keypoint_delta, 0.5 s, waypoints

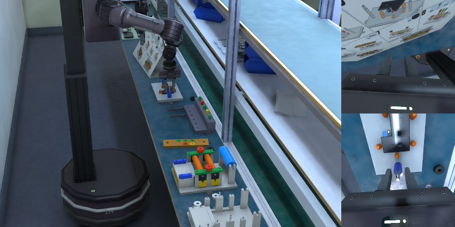R -7 1173 2424, 0 100 0, 98 0 19, 30. L -167 1078 2870, 0 100 0, -15 0 -99, 29. Base. Camera 1238, 0 48 88, 100 0 0

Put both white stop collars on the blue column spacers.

R503449515497501472503501528 L500501500498500501498500501 B500500500
